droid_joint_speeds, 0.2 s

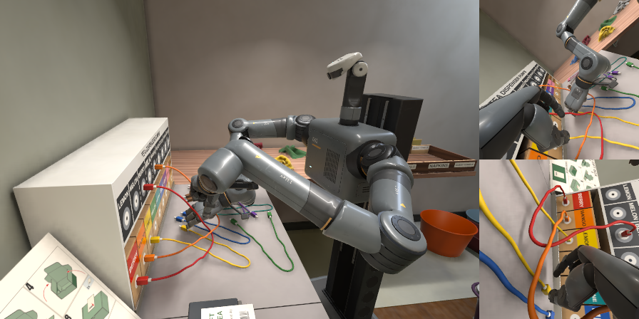R joints 78 45 -104 111 8 -78 70, 603 -42 46, 49 -51 -70, 82 53 19, 12, tips 17 26 124, 25 66 125, 6 44 75, -13 40 67. L joints 52 62 -30 104 110 -70 -44, 580 142 209, 15 -23 -96, -4 97 -24, 13, tips 17 -26 124, 25 -67 125, 6 -44 75, -13 -40 67. Torso joints 553. Base. Camera 654 765 567, -26 -91 -33, -96 27 1

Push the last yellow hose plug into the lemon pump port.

[-0.03, 0.03, -0.01, -0.11, -0.04, 0.13, 0.00, 0.87, 0.000, 0.000, 0.000, 0.000, 0.000, 0.000, 0.000, 0.000, 0.000, 0.000, 0.000, 0.000, 0.00, -0.01, 0.00, -0.01, 0.00, 0.00, 0.00, 0.87, 0.000, 0.000, 0.000, 0.000, 0.000, 0.000, 0.000, 0.000, 0.000, 0.000, 0.000, 0.000, 0.000, 0.000, 0.000, 0.00]
